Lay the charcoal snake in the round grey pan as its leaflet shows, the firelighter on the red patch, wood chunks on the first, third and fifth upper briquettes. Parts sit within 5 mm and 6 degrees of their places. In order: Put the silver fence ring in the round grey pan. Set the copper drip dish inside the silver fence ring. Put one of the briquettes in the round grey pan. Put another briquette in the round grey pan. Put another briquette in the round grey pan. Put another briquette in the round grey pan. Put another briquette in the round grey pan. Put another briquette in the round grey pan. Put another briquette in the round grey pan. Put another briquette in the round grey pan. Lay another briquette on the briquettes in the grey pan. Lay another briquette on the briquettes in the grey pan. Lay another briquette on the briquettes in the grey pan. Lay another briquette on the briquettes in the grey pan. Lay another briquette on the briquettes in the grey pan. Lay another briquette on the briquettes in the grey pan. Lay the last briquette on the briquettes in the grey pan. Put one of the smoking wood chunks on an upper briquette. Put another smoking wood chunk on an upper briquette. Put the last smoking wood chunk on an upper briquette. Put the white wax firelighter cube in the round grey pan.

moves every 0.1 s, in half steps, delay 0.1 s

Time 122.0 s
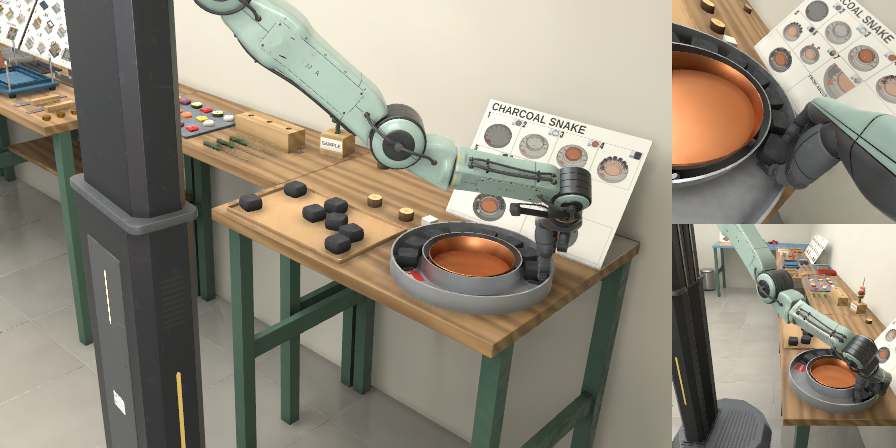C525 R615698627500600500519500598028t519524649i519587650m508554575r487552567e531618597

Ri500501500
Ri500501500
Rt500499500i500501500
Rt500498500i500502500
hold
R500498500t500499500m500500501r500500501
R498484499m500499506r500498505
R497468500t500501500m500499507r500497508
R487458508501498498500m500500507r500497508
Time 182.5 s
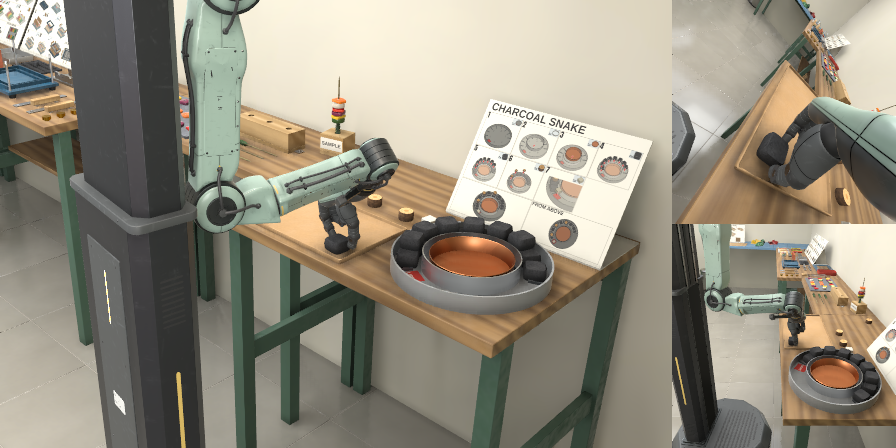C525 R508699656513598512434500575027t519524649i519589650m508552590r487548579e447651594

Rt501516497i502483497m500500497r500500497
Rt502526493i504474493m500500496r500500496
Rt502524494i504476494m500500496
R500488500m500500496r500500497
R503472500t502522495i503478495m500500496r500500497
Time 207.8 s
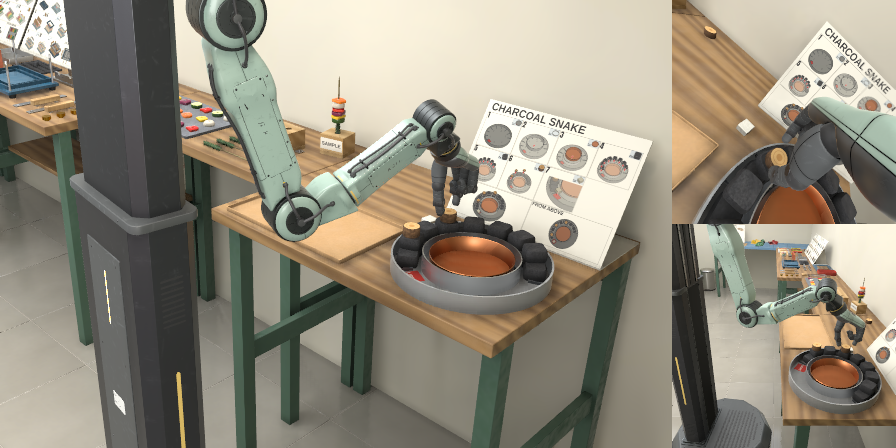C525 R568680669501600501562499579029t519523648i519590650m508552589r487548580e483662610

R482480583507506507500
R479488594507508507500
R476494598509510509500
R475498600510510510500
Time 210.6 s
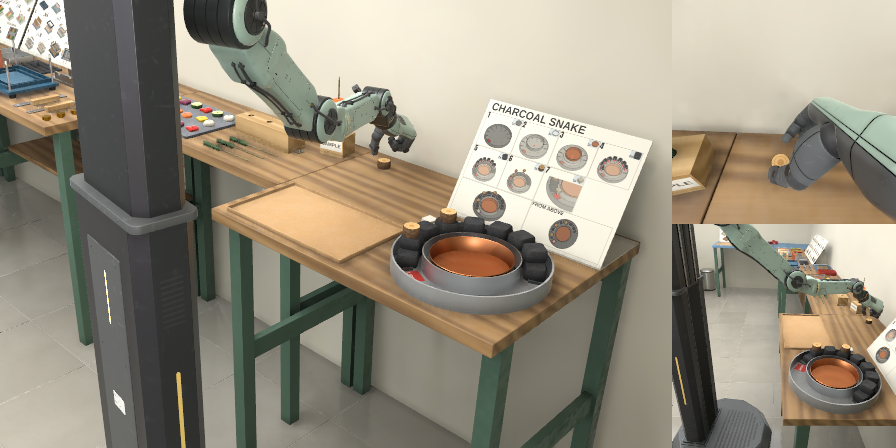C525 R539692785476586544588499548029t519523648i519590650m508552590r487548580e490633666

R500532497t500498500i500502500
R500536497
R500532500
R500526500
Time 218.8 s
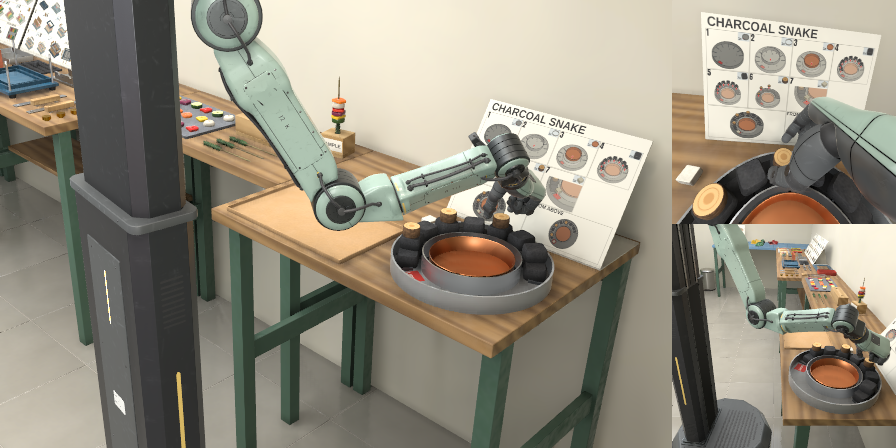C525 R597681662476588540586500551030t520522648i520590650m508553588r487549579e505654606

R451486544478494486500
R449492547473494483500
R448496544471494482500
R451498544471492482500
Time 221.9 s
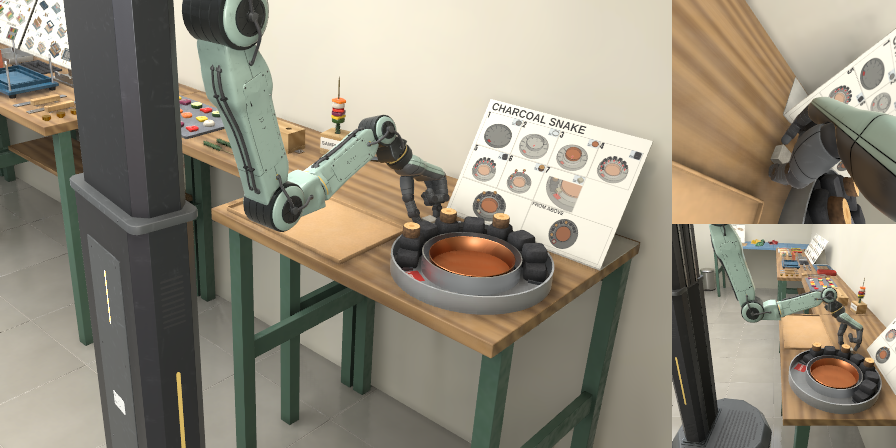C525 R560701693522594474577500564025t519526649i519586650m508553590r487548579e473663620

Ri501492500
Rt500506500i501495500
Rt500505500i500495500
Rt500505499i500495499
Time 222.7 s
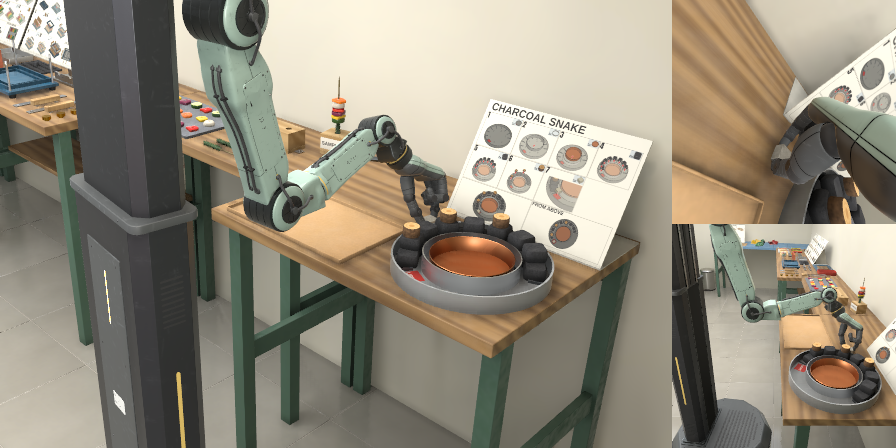C525 R560701693522594474577500564011t520535648i521578650m508552587r487548576e473663620

R500464500m500500496r500500497
R502442494500498500500t502520494m500500496r500500497
R502426484500496500500i502480493m500500496r500501497
R502424467500490500500t502519494i502480494m500500496r500501497
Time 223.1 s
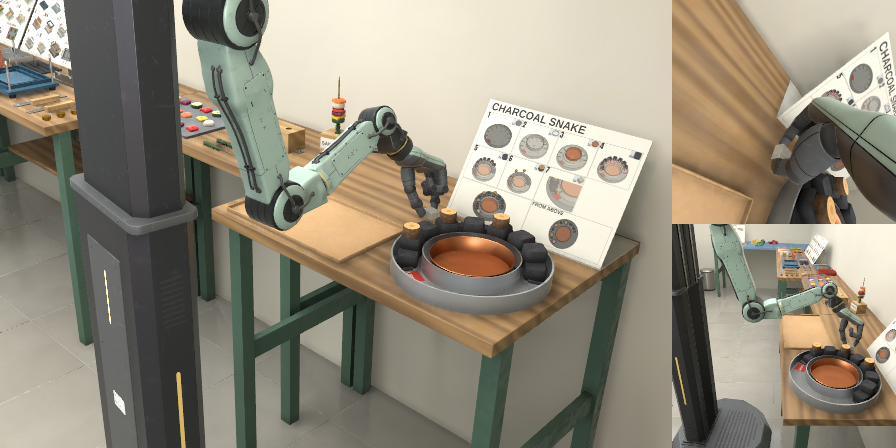C525 R560694693522594475576499565011t519535648i522578650m508552582r487548573e474662621

R501432447500482500500i502481494m500500496r500501497
R500450428499474502500t502519495r500501497
R499468420497470500500t502518495m500501498
R496482420497466500500r500501498
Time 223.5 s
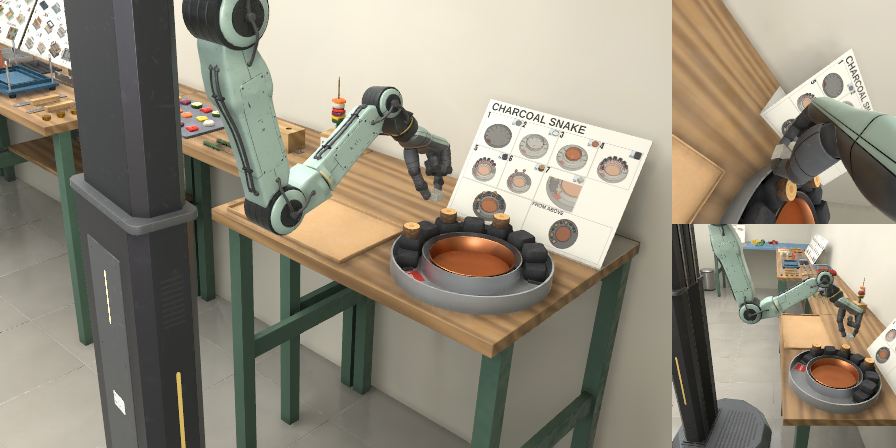C525 R560679682525594478567499574011t519535648i520578650m508552578r487550569e474663616

R492492423499462502500
R490498426500462500500m500501499r500501499
R488500427500464500500
R486502428499462502500
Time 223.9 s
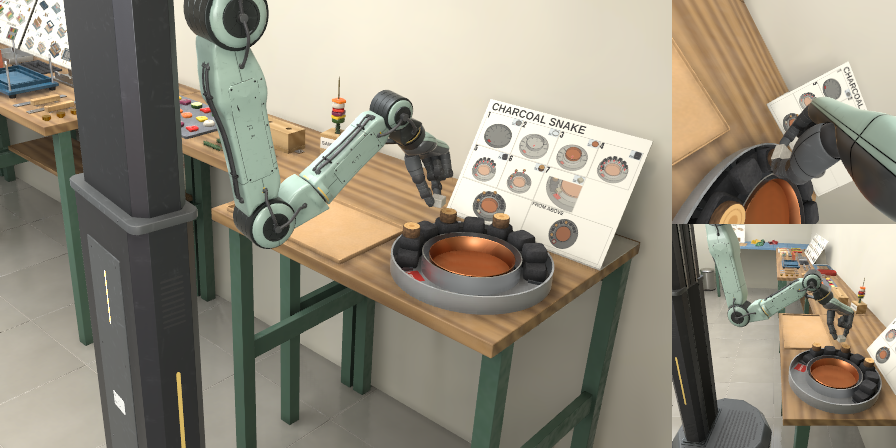C525 R559676663532594487540499591012t519535648i520578650m508554576r487551567e467666604

R483502431499462502500
R480504432499462502500
R479504430497462500500
R476506428497464500500
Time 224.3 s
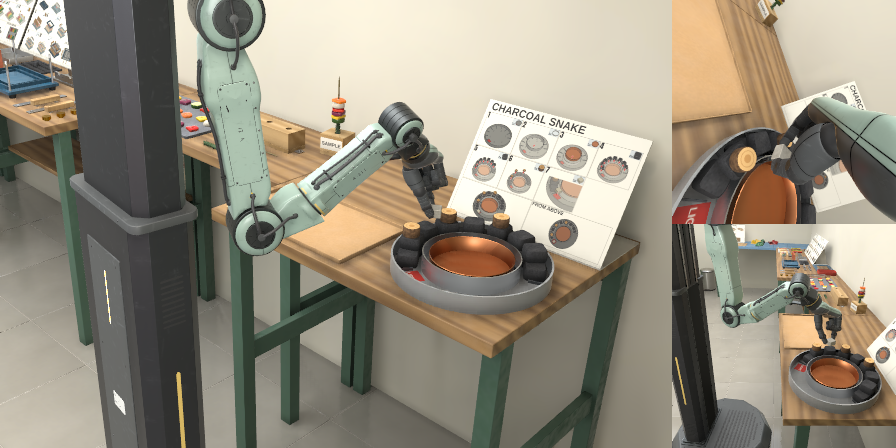C525 R555677650534594496515499599012t519535648i520578650m508554576r487551567e465666601

R471512427499464502500
R466520424499464502500
R463526424499466502500
R467536437498474503500
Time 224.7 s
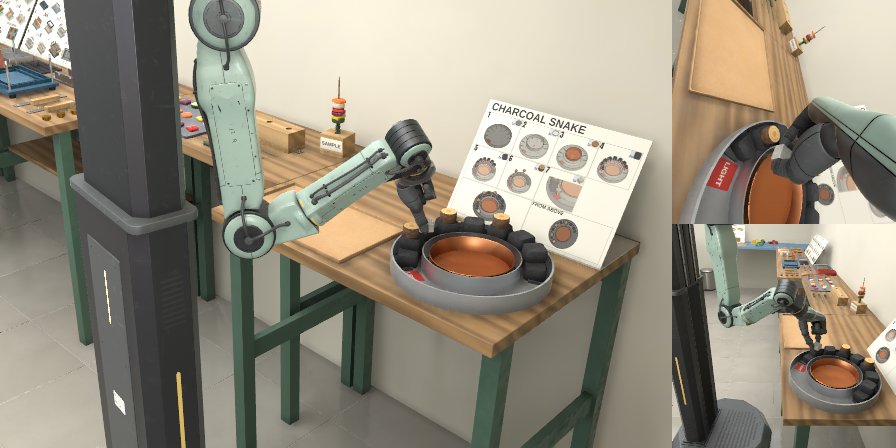C525 R549679634535593506487499599012t519535648i520578650m508554576r487551567e463666598

R474544454498482503500
R484540474498490503500
R493530490
R497516498497500500500
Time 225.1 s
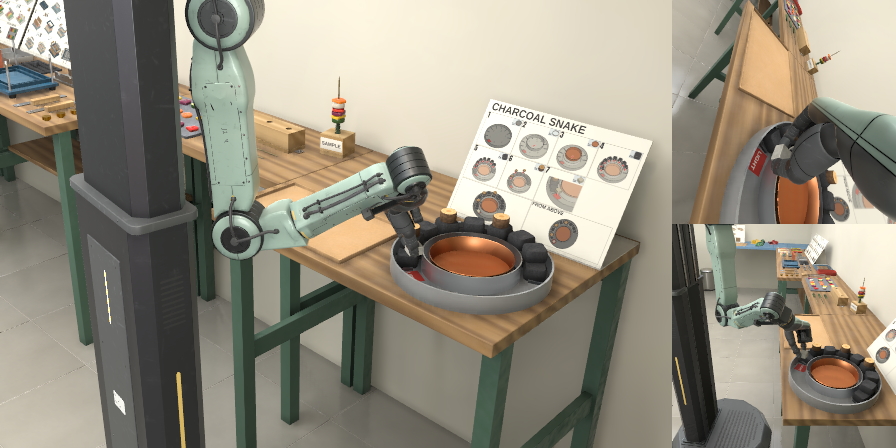C525 R543687624533594511472498596012t519535648i520578650m508554576r487551567e459667598

hold
hold
R501516498
R501534498499498502500
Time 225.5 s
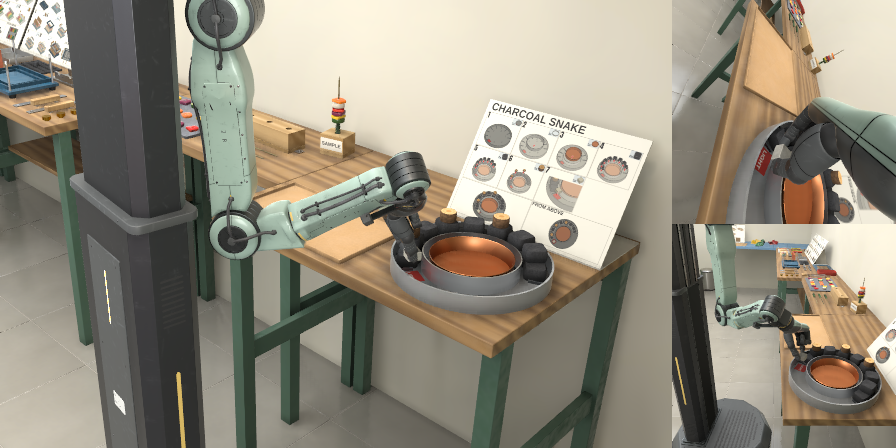C525 R543689624533594510472499596012t519535648i520578650m508554576r487551567e458667598

R500540497
R500538500
R500528500
R498518499
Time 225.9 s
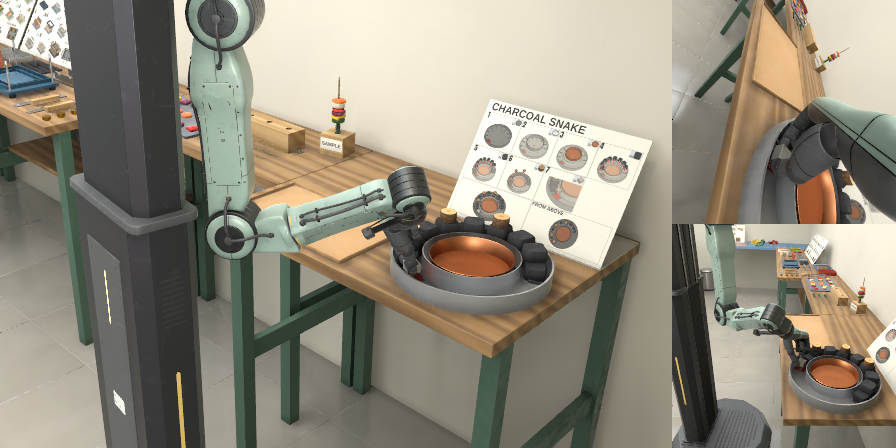C525 R543697623532594510471500596012t519535648i520578650m508554576r487551567e456667598

R498510499
hold
hold
Rt502513496i502486496
Rt501505499i501495499
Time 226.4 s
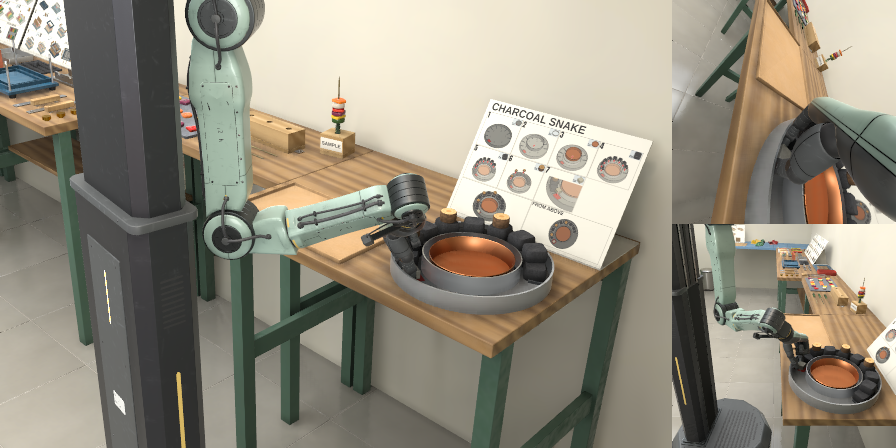C525 R543700623532594510471500596012t519535648i520578650m508554576r487551567e455667598

Rt500499500i500501500
hold
Ri500501500
Rt500499500
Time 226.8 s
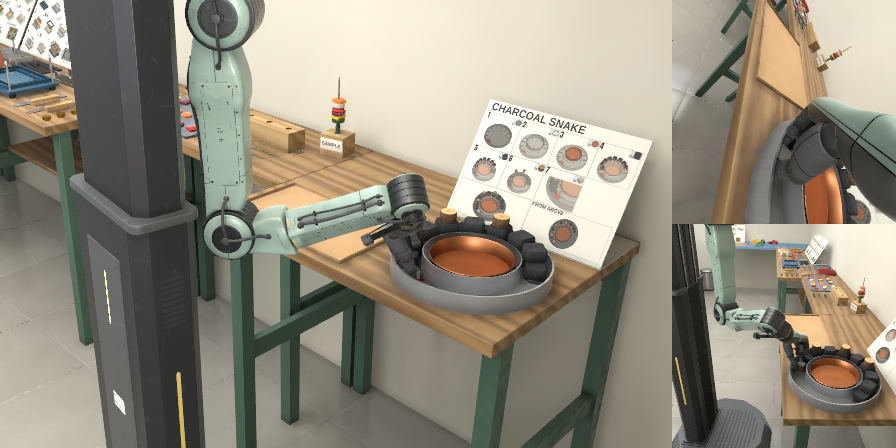C525 R543700623532594510471500596015t520533649i520580650m508554576r487551567e455667598

Rt500497500i500503500
Rt500494500i499505500m500499504r500499504
Ri499507500m500500507r500497507
Ri499507500m500500507r500498509
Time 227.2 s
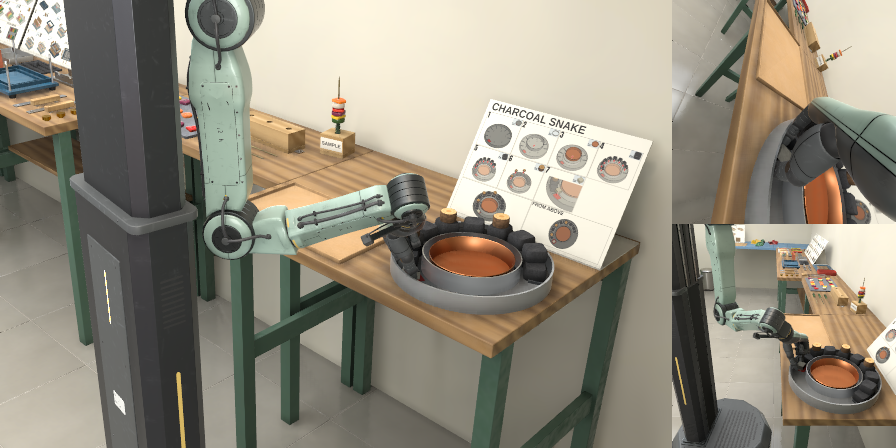C525 R543700623532594510471500596019t519529649i520581650m508553578r487551569e455667598

R502498501t500499500i499507500m500501505r500499507
R500484500i498507501m500500503r500500505
R500466500i498507501m500500503
R500444503i500500501m500500503r500500502
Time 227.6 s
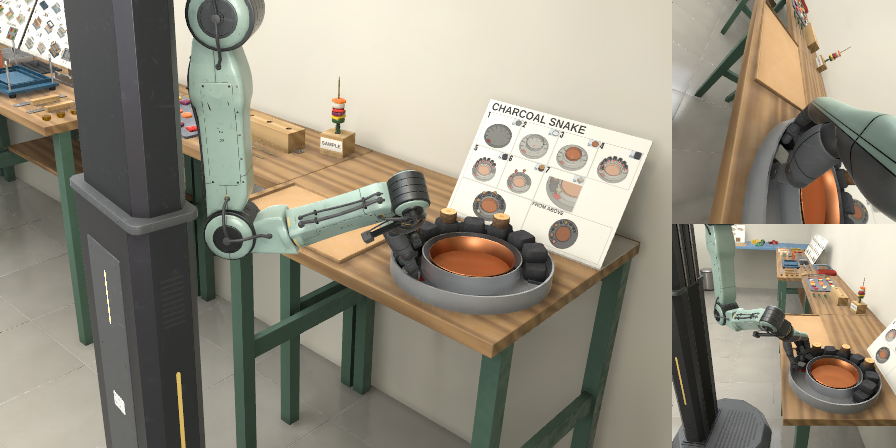C525 R543696623532594510471500596026t519527649i519590650m508553585r487549579e456667598

R503426507500502500500i500496500
R503414520499508502500i501495500m500500502
R503412534499514504500m500500502
R503428547499518504500
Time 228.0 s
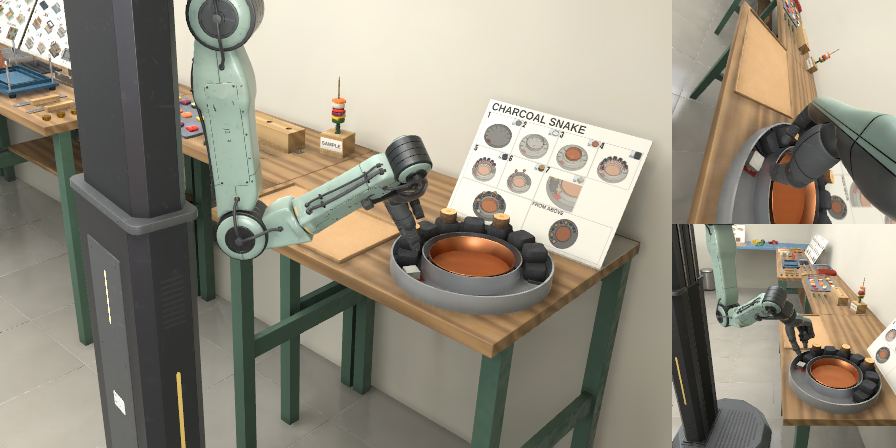C525 R543678627532594507477500597024t519527649i520586650m508553588r487549580e463666598

R503446554500522507500m500499502
R505462558501528508500
R505472561501532508500
R503484561501534508500
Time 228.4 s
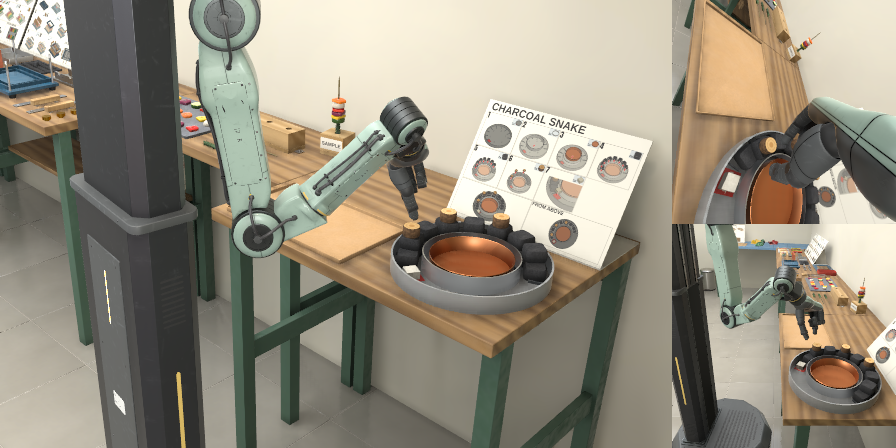C525 R544669638528596501495500600023t519527649i520585650m508552590r487549580e467666599

R503492561501534508500
R505496558503536507500
R506498556504536508500
R505500555504534508500
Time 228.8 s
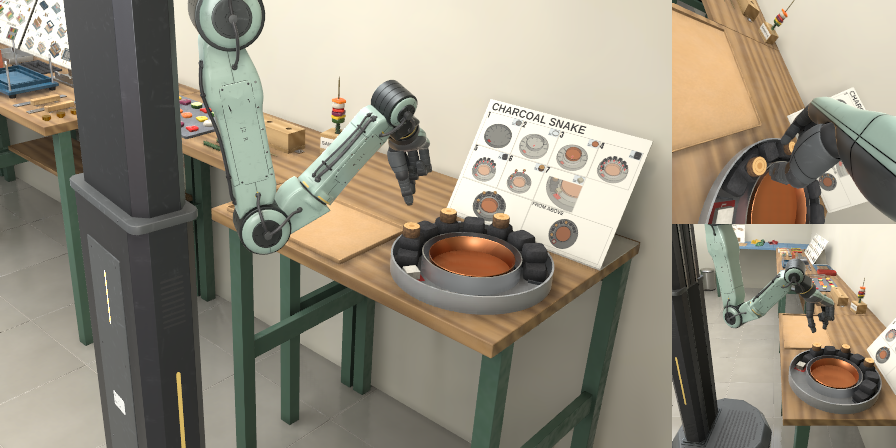C525 R544667651520598495522501598023t519527649i520585650m508552590r487549580e469666602

R503502554504534508500
R504502552505536506500
R506500554505536506500
R505500555505536506500
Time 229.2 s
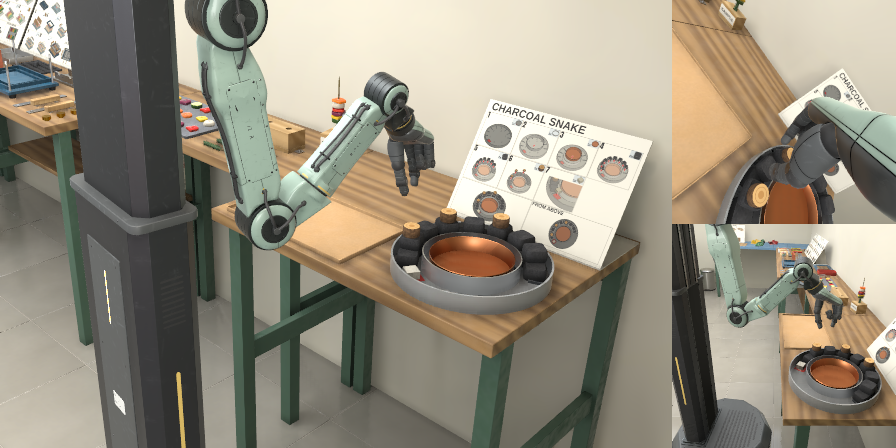C525 R545667664511599493551501586023t519527649i520585650m508552590r487549580e471665607

R505500555505536506500
R503500557507534507500
R504500560508534506500
R504500562506534505500
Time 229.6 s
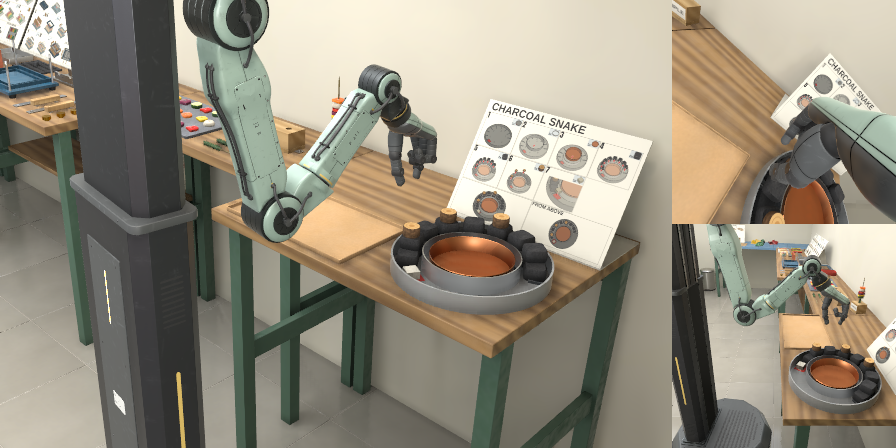C525 R546667676504600495570501572023t519527649i520585650m508552590r487549580e473664612

R504502562508532503500
R503506557508528503500
R501510550506522502500
R501516533504514501500
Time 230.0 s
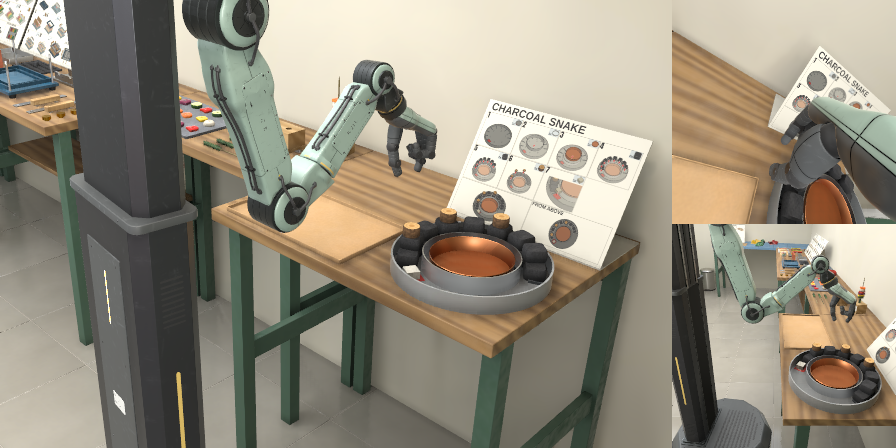C525 R546669690500600499586500552023t519527649i520585650m508552590r487549580e476662620

R502516518502508501500
R500510507500502500500
hold
R500500500
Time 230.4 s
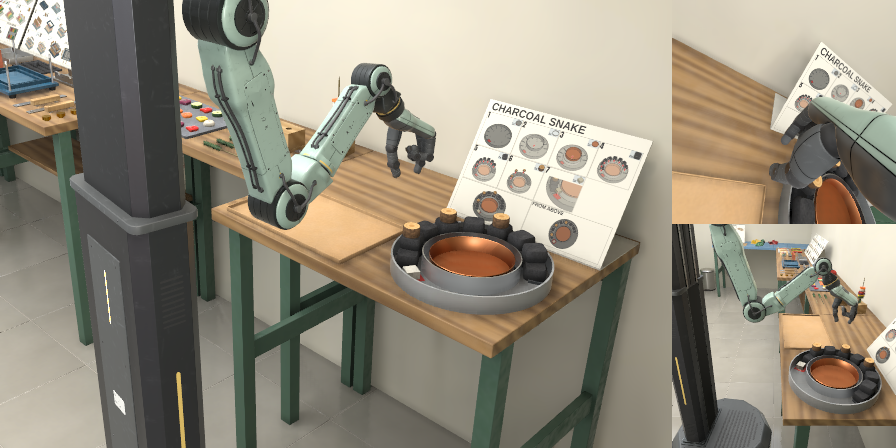C525 R546671693500600500587500549023t519527649i520585650m508552590r487549580e475662621

hold
hold
hold
hold
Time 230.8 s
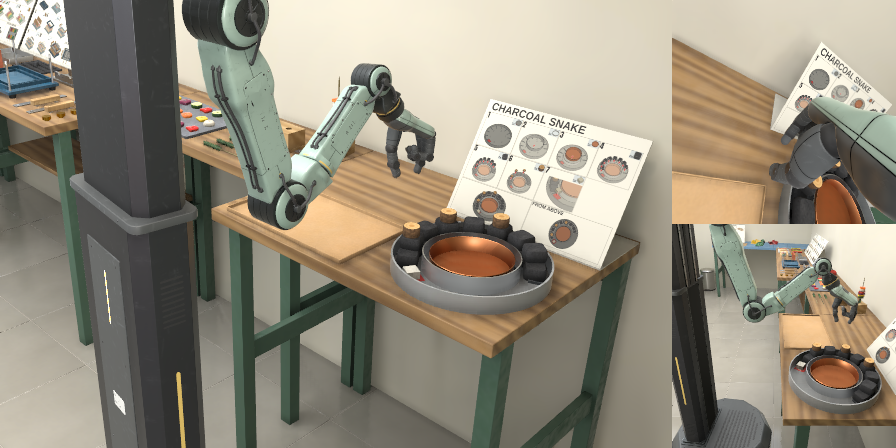C525 R546671693500600500587500549023t519527649i520585650m508552590r487549580e475662621

hold
hold
hold
hold
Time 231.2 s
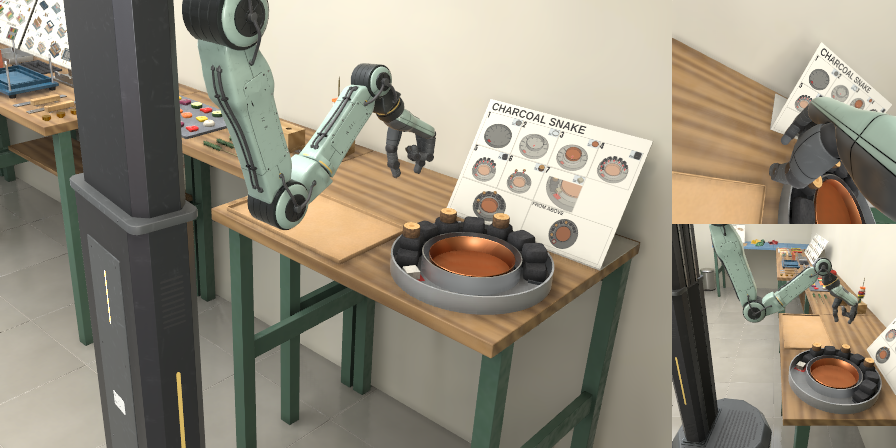C525 R546671693500600500587500549023t519527649i520585650m508552590r487549580e475662621

done
